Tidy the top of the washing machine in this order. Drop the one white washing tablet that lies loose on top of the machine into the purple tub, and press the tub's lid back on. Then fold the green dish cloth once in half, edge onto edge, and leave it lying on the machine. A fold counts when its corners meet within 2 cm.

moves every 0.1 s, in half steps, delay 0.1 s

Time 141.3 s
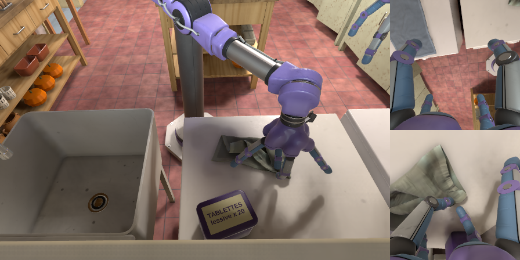C551 R560653332501597477486477404021t500481680i637500665m500521681r360500663 L641590399514599497417510445195t500610679i610500679m500390679r390500679

R497502493496500499500t500499499i505500496m500499498
R498498491t500502500i505500496m500499501r497500497
R497504493496500501500t500496500i505500495m500504501r497500497
R499498485494500501500i504500496r497500497
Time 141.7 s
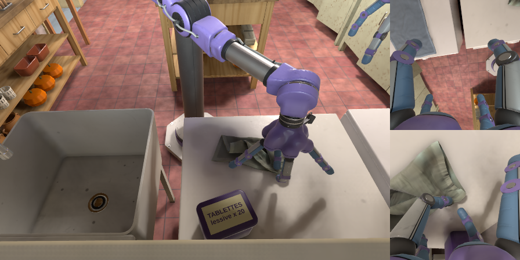C551 R559654330501597475486475404025t500478679i642500661m500523679r359500662 L641590399514599497417510445195t500610679i610500679m500390679r390500679

R498498483492500500500i504500496r497500497
R495492476490500500500r497500497
R495490478492500500500r497500497
R496478483
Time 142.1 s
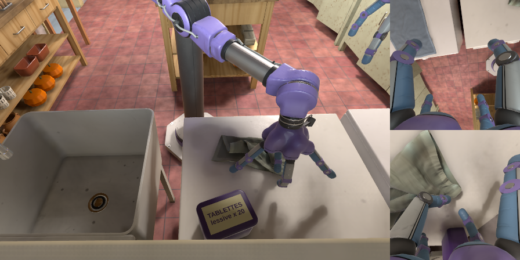C551 R559653326501595469486470406034t500473679i642500661m500527679r362500664 L641590399514599497417510445195t500610679i610500679m500390679r390500679

R494464489500500500500r495500496
R488458499504498499500
R481462512i505500496
R476476525502496500500r495500496
